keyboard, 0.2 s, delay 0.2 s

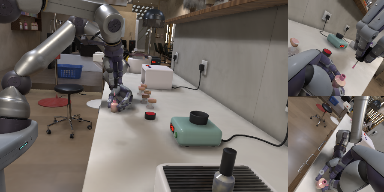R -109 179 843, 12 99 -2, -5 2 100, 5, tips 17 38 137, 23 55 137, 5 66 138, -12 56 133. L -95 281 859, -28 45 -85, -95 0 31, 24, tips 17 -30 137, 24 -70 138, 6 -71 137, -11 -28 71. Camera 303, 2 26 97, 100 -8 0

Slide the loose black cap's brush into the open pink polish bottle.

R> d1 f3 w4 i1 q3 x5 L> x15
